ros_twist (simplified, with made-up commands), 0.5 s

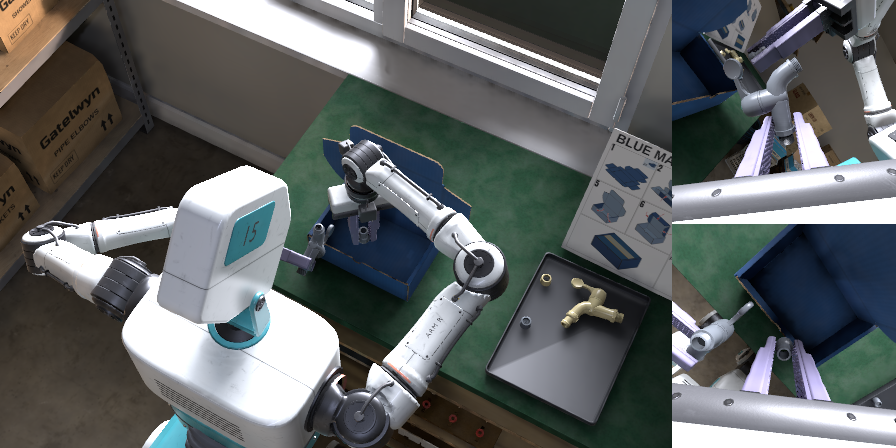R 447 -14 916, 0 1 -100, 68 -73 0, 25. L 341 58 902, 9 -100 -3, -43 -7 90, 28. Base. Camera -399 -509 2549, 44 29 -85, 50 -86 -3

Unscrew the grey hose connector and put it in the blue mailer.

right_twist: {linear: {x: 0.040, y: -0.057, z: -0.100}, angular: {x: -0.01, y: 0.00, z: -1.38}}
right_gripper: {position: 0.000}
left_twist: {linear: {x: 0.000, y: 0.000, z: 0.000}, angular: {x: 0.00, y: 0.00, z: 0.00}}
left_gripper: {position: 0.000}
cmd_vel: {linear: {x: 0.000, y: 0.000}, angular: {z: 0.000}}
